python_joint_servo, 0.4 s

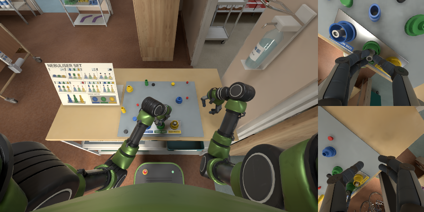R joints 20 4 128 37 -107 135, 455 -288 987, 0 0 -100, -72 -70 0, 34, tips 0 -26 145, 12 25 147, -12 25 146. L joints -33 -1 118 16 -86 156, 403 -14 905, -5 7 -100, 50 -86 -9, 8, tips 0 13 145, 12 -11 146, -12 -13 146. Torso joints 643. Base. Head 0 60. Camera 99 -1 1632, 50 0 -87, 0 -100 0
right.servo_j([0.346, 0.061, 2.233, 0.653, -1.871, 2.357])
right.gripper.move(0.034)
right.move_thumb(0.000, -0.026, 0.145)
right.move_index(0.012, 0.025, 0.147)
right.move_middle(-0.012, 0.025, 0.146)
left.servo_j([-0.568, -0.014, 2.068, 0.272, -1.505, 2.725])
left.gripper.move(0.008)
left.move_thumb(0.000, 0.013, 0.145)
left.move_index(0.012, -0.011, 0.146)
left.move_middle(-0.012, -0.013, 0.146)
torso.move(0.643)
base.move(0.000, 0.000, 0.000)
head.move(0.000, 1.050)

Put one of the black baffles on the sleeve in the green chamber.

right.move_thumb(0.000, -0.026, 0.146)
right.move_middle(-0.012, 0.025, 0.147)
left.gripper.move(0.019)
left.move_thumb(0.000, 0.019, 0.145)
left.move_index(0.012, -0.018, 0.146)
left.move_middle(-0.012, -0.018, 0.146)
head.move(-0.002, 1.050)
